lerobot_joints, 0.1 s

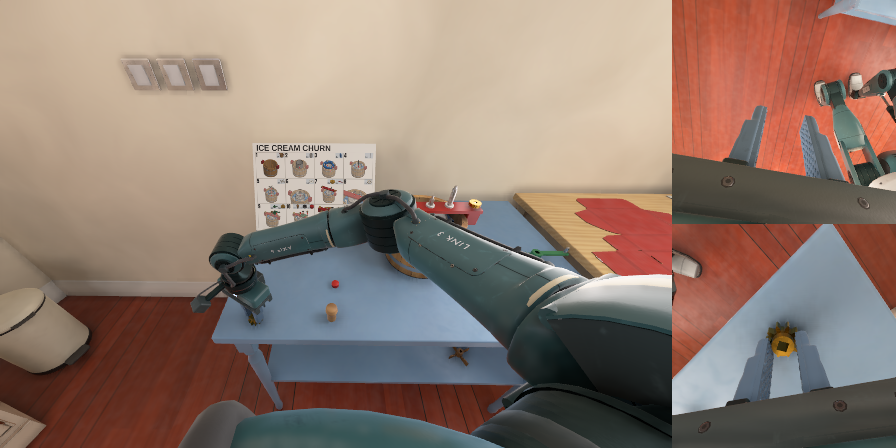R joints 77 4 -103 69 -97 73 121, 477 27 25, -1 1 -100, 81 59 0, 23. L joints 122 69 -101 111 107 -104 16, 387 331 331, 0 0 -100, -44 -90 0, 34. Torso joints 363. Base. Head -23 39. Camera 108 -33 562, 72 -30 -63, -39 -92 0
{"right_j1.pos": 77.2, "right_j2.pos": 4.0, "right_j3.pos": -102.8, "right_j4.pos": 69.1, "right_j5.pos": -97.0, "right_j6.pos": 72.7, "right_j7.pos": 121.4, "right_grip.pos": 21, "left_j1.pos": 122.1, "left_j2.pos": 69.4, "left_j3.pos": -101.2, "left_j4.pos": 110.8, "left_j5.pos": 107.3, "left_j6.pos": -103.7, "left_j7.pos": 16.5, "left_grip.pos": 31, "t1.pos": 362.8, "forward.pos": 0.0, "left.pos": 0.0, "turn_left.pos": 0.0, "pan.pos": -23.0, "tilt.pos": 38.9}

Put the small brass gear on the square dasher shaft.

{"right_j1.pos": 77.2, "right_j2.pos": 4.0, "right_j3.pos": -102.8, "right_j4.pos": 69.1, "right_j5.pos": -97.0, "right_j6.pos": 72.7, "right_j7.pos": 121.4, "right_grip.pos": 9, "left_j1.pos": 122.1, "left_j2.pos": 69.4, "left_j3.pos": -101.2, "left_j4.pos": 110.8, "left_j5.pos": 107.3, "left_j6.pos": -103.7, "left_j7.pos": 16.5, "left_grip.pos": 31, "t1.pos": 362.7, "forward.pos": 0.0, "left.pos": -0.1, "turn_left.pos": 0.0, "pan.pos": -22.9, "tilt.pos": 38.9}
